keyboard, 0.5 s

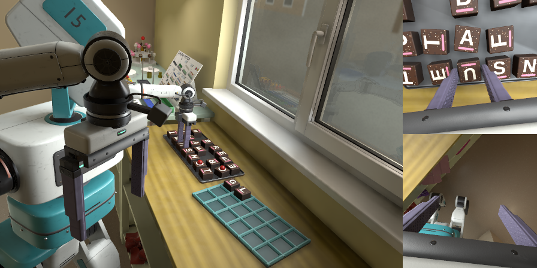R -118 356 435, 0 100 0, -49 0 -87, 128. L -18 685 1359, 0 100 0, 50 0 -86, 51. Base. Camera 726, 4 42 91, 99 -10 0

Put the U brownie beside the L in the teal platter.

L> f10 x3
